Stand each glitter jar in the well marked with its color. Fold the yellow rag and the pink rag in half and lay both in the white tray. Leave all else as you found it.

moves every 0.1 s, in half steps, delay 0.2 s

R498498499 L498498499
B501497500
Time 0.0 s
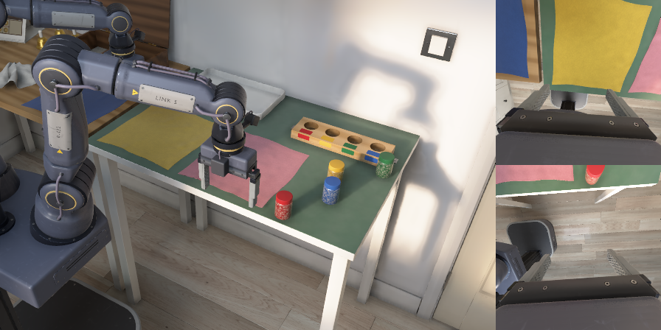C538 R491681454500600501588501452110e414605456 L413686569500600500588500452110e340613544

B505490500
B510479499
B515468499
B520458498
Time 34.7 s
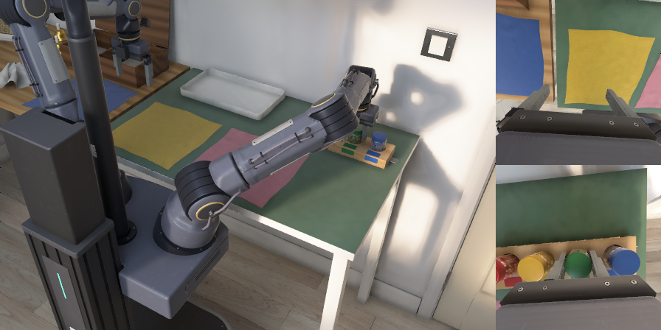C538 R585717566513597522587500450043e548647481 L412687594500600500584500446110e368607533

R495422498 L496516498500538500460
R485412500498496499489 L498516499500538500462
R454428499495484498500 L498518499500538500500
R419456499493474497500 L496516498500538500500
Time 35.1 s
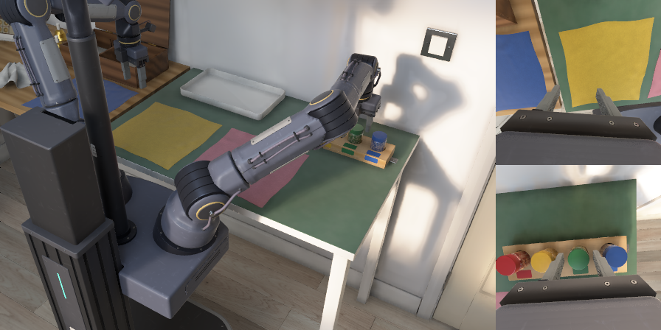C538 R584703566513597522587500451056e545642481 L413690594500600500568500427070e369607533

R397482500491466496500e480470486 L496516498500538500500
R388498500491464496500e484476491 L496516498500538500500
R388508500489464495500e485480495 L498518499500538500500
R385508501491464496500e484480502 L498516499500538500500
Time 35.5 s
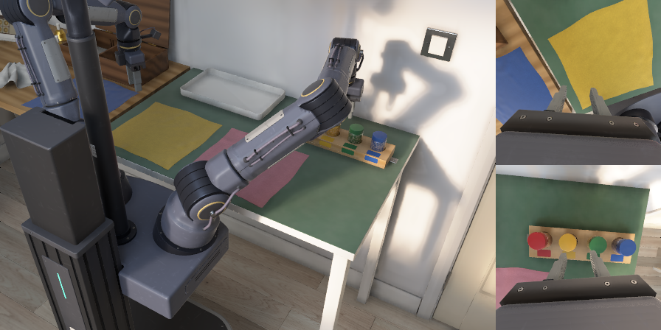C538 R566698566511598519596495471045e541635478 L412694594500600500546500411045e369607534

R385508501490462498500e485486509 L498516499500538500500
R388508500490462498500e488488512 L498516499501538498500
R386508499490462498500e487492518 L498518499501538498500
R386508499492464499500e487494523 L498516499500536500500
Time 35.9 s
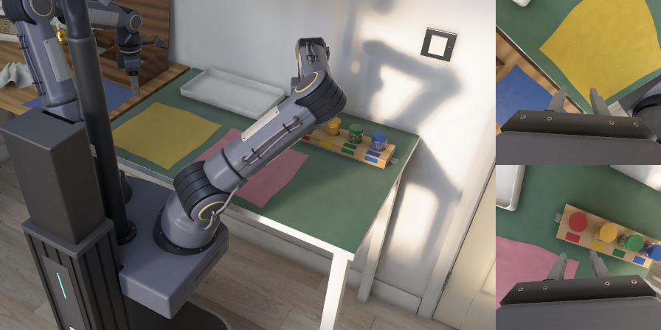C538 R542700566510598515600491498045e537632479 L412697594500600500519500402045e370607536

R386510499491462500500e489498528 L498516499500538500500
R388508500491464500500e491500535 L498516499500538500500
R388508500491462500500 L498518499500538500500
R388508500492462499500 L498516499500538500500
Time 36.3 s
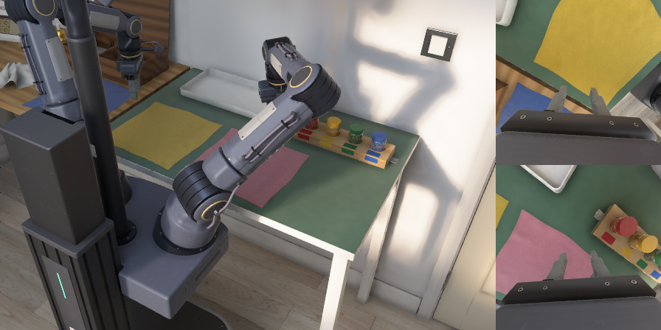C538 R519702566507599511596490525045e535631485 L412701594500600499492499400045e371607537

R386510499493462501500 L498516499500538500500
R389508498493464501500e482512554 L498514499502536501500
R391508499493464501500e480516559 L499514497502536501500
R388508500493462501500e476516564 L499514497500534500500
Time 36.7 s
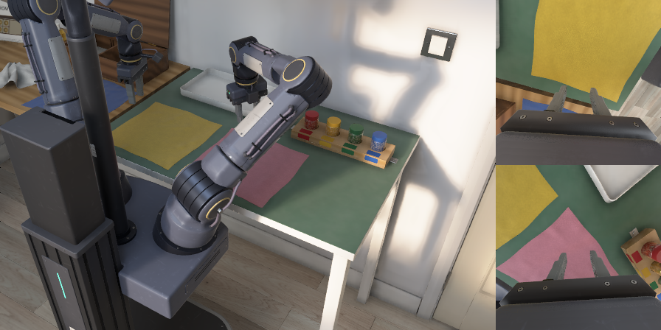C538 R496704566505600507586492550045e531631495 L412705594500600500466499406045e372607539

R388508500495464502500e470514566 L498512499501526498500
R388508500494464504500e463516567 L498508499501518498500
R391508499494464504500e459518567 L499504497500510500500
R400508499495466502500e457520562
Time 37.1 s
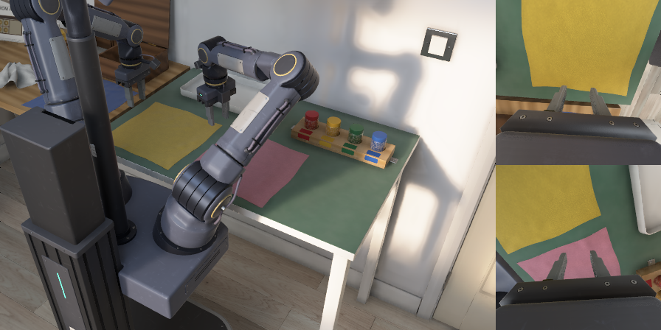C538 R473706567502600503570496571045e525634508 L411707594500600500448500415045e373607540

R419506499497472503500 L501498498
R444504499497480503500
R472500498
hold
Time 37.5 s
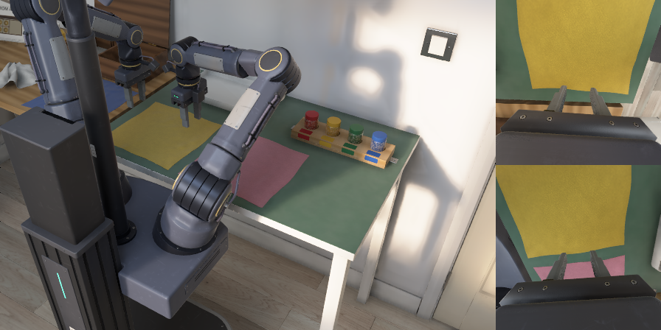C538 R456708567500600500554500584045e517638519 L411708594500600500446500416045e373608540

hold
hold
hold
hold
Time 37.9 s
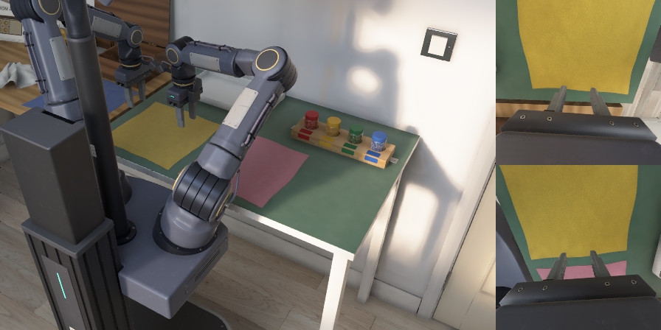C538 R455708567500600500554500584045e516638519 L411708594500600500447500415045e373608540

R502498496
hold
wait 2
R500522496500498500500 L499520493
R498544495 L498542490500498500500
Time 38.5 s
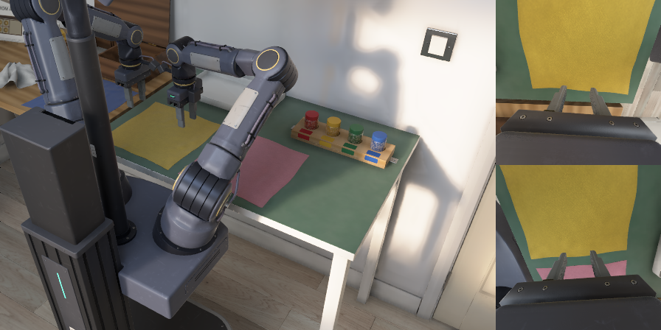C538 R455707566500600500554500584045e516638519 L411708594500600500447500415045e373608540

R497562492500498500500 L497562488
R497566492502498501500e507528519 L498566486500498500500
R497558492 L497556488500498500500
R500538496500498500500 L497538492
